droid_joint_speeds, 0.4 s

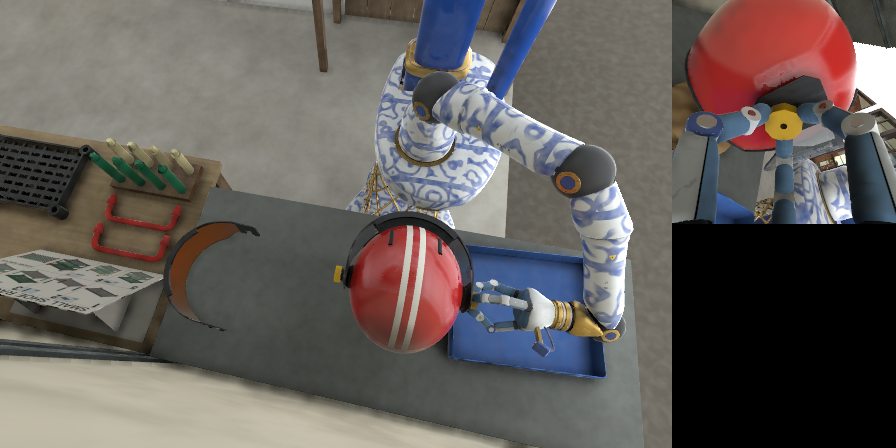R joints -53 67 -16 70 -46 111 -163, 475 143 205, 0 -100 -1, -84 -1 54, 27, tips 0 -22 145, 19 11 145, -18 11 145. Torso joints 513. Base. Camera 664 -81 1012, -35 -11 -93, -20 98 -4

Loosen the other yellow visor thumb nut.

[-0.03, 0.01, -0.04, -0.01, 0.03, -0.01, 0.22, 0.79, 0.000, -0.073, 0.038, 0.080, 0.055, 0.059, -0.076, 0.051, 0.058, 0.000, 0.000, 0.000, 0.000]
